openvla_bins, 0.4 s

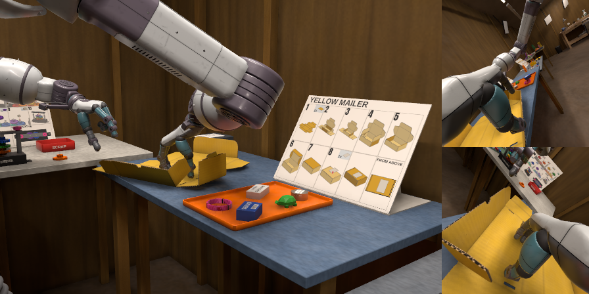R -140 76 1414, 7 95 31, -83 -12 54, 79, tips 21 8 154, 30 107 155, 5 108 155. L -365 -25 1358, 43 89 -12, -71 42 56, 49, tips 21 -11 153, 21 -105 154, 9 -54 93. Base. Camera 362, 0 -98 -19

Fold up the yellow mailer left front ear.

128 125 127 128 128 128 134 128 130 128 127 126 128 128 128 127 138 160 131 138 126 142 146 128 135 128 128 120 128 128 128 128 128 128 128
